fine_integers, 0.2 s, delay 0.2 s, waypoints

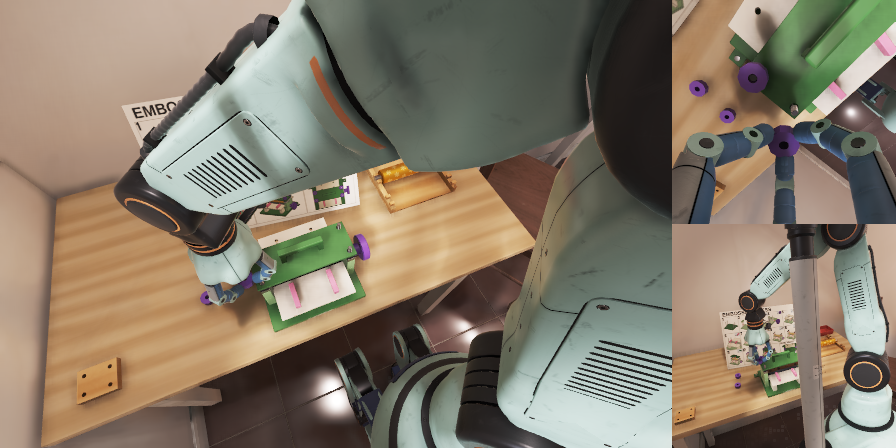R 258 257 160, 0 1 -100, -98 -20 0, 21, tips 0 -19 146, 17 8 146, -16 10 146. Base. Head -22 60. Camera 39 184 642, 46 -19 -87, -37 -93 0
25751,25724,15953,-24349,19799,82,2146,0,-1856,14569,1735,795,14551,-1568,991,14588,0,0,0,-3832,10481

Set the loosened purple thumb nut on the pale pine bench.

25081,32022,11547,-12720,28691,59,663,100,-754,14069,323,-63,13828,-434,133,13981,2,-2,1,-3824,10458
